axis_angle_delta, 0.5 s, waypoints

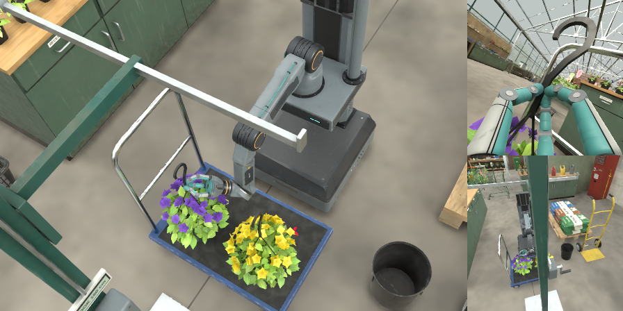R 674 -195 620, 58 -69 44, -77 -64 0, 2, tips 0 -12 146, 5 4 143, -7 5 144. Camera 1294 699 2433, -39 -37 -84, -55 83 -12

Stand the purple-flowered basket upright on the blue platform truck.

position: 0.0 0.0 -4.2; rotation: 0.57 -0.82 0.07 0.2; gripper: 3.0; thumb: -0.3 3.5 -2.8; index: -0.6 -2.2 -1.0; middle: 2.4 -2.7 -2.8
